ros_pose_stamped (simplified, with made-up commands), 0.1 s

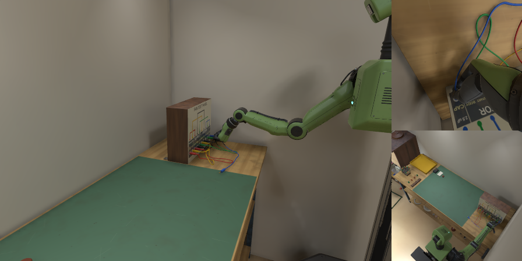R 738 -234 51, 83 -46 -32, -2 54 -84, 0, tips 16 38 124, 17 52 126, 6 45 63, -10 43 56. Base. Camera 312 1026 478, 39 -88 -28, -91 -40 1
pose: {position: {x: 0.7380, y: -0.2338, z: 0.0510}, orientation: {x: -0.234, y: 0.777, z: -0.418, w: 0.408}}
gripper: {position: 0.0000}
thumb: {thumb_x: 0.0156, thumb_y: 0.0385, thumb_z: 0.1238}
index: {index_x: 0.0166, index_y: 0.0519, index_z: 0.1256}
middle: {middle_x: 0.0061, middle_y: 0.0448, middle_z: 0.0629}
ring: {ring_x: -0.0098, ring_y: 0.0428, ring_z: 0.0559}
base: {forward: 0.0000, left: 0.0000, turn_left: 0.000}

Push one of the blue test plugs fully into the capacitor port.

pose: {position: {x: 0.7457, y: -0.2326, z: 0.0544}, orientation: {x: -0.233, y: 0.774, z: -0.420, w: 0.411}}
thumb: {thumb_x: 0.0171, thumb_y: 0.0576, thumb_z: 0.1161}
index: {index_x: 0.0206, index_y: 0.0309, index_z: 0.1160}
middle: {middle_x: 0.0061, middle_y: 0.0443, middle_z: 0.0635}
ring: {ring_x: -0.0098, ring_y: 0.0425, ring_z: 0.0562}
base: {forward: 0.0002, left: 0.0000, turn_left: 0.001}
